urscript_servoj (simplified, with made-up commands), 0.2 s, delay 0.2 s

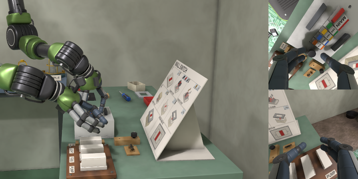R joints 12 -5 90 62 -59 35, 600 -220 143, 82 0 -57, 0 -100 0, 37, tips 0 -28 145, 12 27 146, -12 26 146. L joints -36 9 81 133 87 93, 504 36 98, 12 5 -99, 56 82 11, 40, tips 0 28 145, 12 -28 146, -12 -29 146. Torso joints 823. Base. Camera 887 -1170 468, -19 96 -22, 98 20 2
right: servoj([0.2038, -0.0875, 1.5722, 1.0896, -1.0221, 0.6065])
right: rq_move(180)
right: set_thumb([0.000, -0.028, 0.145])
right: set_index([0.012, 0.027, 0.146])
right: set_middle([-0.012, 0.026, 0.146])
left: servoj([-0.6203, 0.1499, 1.4191, 2.3284, 1.5253, 1.6303])
left: rq_move(174)
left: set_thumb([0.000, 0.028, 0.145])
left: set_index([0.012, -0.028, 0.146])
left: set_middle([-0.012, -0.029, 0.146])
set_torso([0.823])
set_base([0.000, 0.000, 0.0000])

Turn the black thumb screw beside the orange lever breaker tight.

right: rq_move(179)
right: set_middle([-0.012, 0.027, 0.146])
left: servoj([-0.6864, 0.3076, 1.1585, 2.2012, 1.7317, 1.8151])
left: rq_move(170)
left: set_thumb([0.000, 0.030, 0.145])
set_base([0.000, 0.000, -0.0003])
